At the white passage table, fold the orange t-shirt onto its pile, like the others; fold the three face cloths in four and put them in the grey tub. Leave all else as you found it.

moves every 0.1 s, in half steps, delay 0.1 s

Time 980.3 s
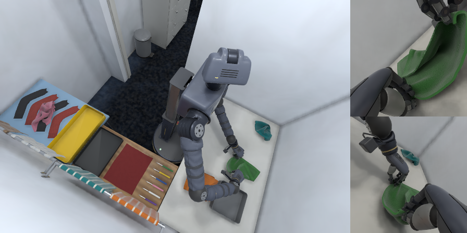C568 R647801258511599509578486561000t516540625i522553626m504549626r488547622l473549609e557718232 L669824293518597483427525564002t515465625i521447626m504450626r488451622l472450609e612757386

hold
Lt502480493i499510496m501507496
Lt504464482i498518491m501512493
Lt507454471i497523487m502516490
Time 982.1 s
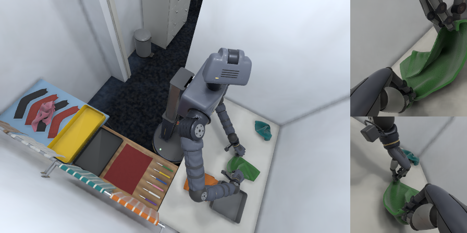C568 R647802258511599509578486561000t516540625i522553626m504549626r488547622l473549609e557718232 L668818295517597485428523565000t514454622i522451625m503452626r488453622l472451609e613757390

L497472509501502503500
L498478506
L500484504502502501500
hold
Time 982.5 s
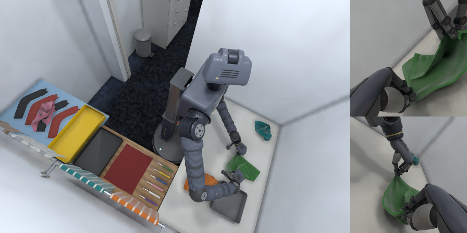C568 R647802258511599509578486561000t516540625i522553626m504549626r488547622l473549609e557718232 L668812297515598485428521567000t514454622i522451625m503452626r488453622l472451609e614757394

L500498500
hold
hold
R499494502500504500500 L499492504
R496488505503508499500 L498484510498498499500
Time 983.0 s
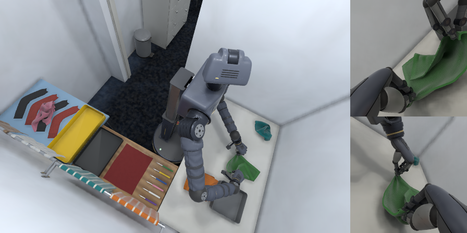C568 R647802258511599509578486561000t516540625i522553626m504549626r488547622l473549609e557718232 L668811297515598486429521567000t514454622i522451625m503452626r488453622l472451609e615757395

R493482506506512500500 L498476518
R490476509506516500500 L496468522499498497500e510498531
R488470508506522500500 L493460525e511496538
R487468512508524501500 L493456530499498497500
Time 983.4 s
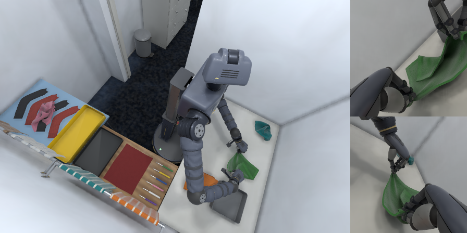C568 R646797260512599511584484551000t516540625i522553626m504549626r488547622l473549609e554715230 L667805301517597485428523566000t514454622i522451625m503452626r488453622l472451609e615757400

R486464514509524499500 L491454531496498499500
R482464515511524500500 L490454528
R482468515510520502500 L488460526499500497500
R486472516508518501500 L490466522499498497500
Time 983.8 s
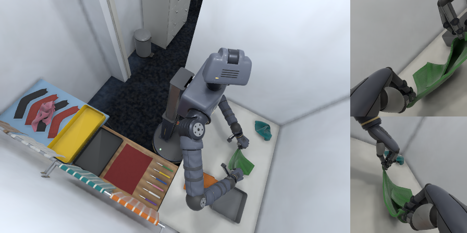C568 R642789263514598516592481534000t516540625i522553626m504549626r488547622l473549609e551705225 L665795307518597483428525565000t514454622i522451625m503452626r488453622l472451609e614757407

R486472516508518501500 L492464523499498497500
R484468515508522501500 L487460525499498497500
R481464516509524499500 L483456528497498497500
R477464515510522497500 L483456530
